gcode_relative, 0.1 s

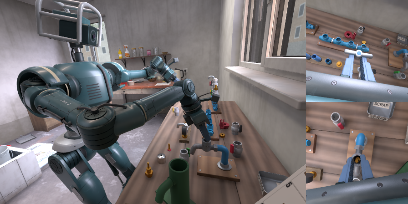R 593 -42 927, 37 12 -92, 33 -94 1, 18. L 476 265 1063, 71 3 -71, 4 -100 0, 16. Base. Camera 570 -560 1222, -31 91 -28, 95 30 -9

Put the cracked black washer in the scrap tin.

T1 G91 G1 X0.0 Y0.0 Z0.0 A0.0 B0.0 C0.0 S1.2
T2 G91 G1 X0.0 Y0.0 Z0.0 A0.0 B0.0 C0.0 S0.0
